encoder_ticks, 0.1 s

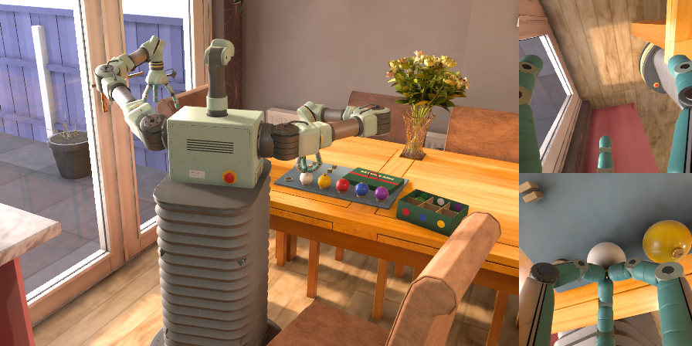R joints 97 56 -100 125 -121 102 15, 398 -256 842, 0 0 -100, -93 -37 0, 5, tips 0 -9 133, 11 6 133, -9 5 133. L joints 119 51 -101 77 -124 133 -113, 520 393 1043, 0 0 -100, 0 -100 0, 142, tips 0 82 147, 71 -41 147, -71 -41 147. Torso joints 257. Base. Camera -1516 -424 1619, 91 17 -38, 19 -98 1
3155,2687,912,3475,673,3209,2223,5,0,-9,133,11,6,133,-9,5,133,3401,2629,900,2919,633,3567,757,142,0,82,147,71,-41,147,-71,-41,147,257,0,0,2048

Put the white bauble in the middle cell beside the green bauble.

3152,2687,911,3475,672,3207,2223,0,0,-8,131,5,3,130,-4,2,129,3401,2629,899,2918,633,3567,757,142,0,82,147,71,-41,147,-71,-41,147,257,0,0,2048
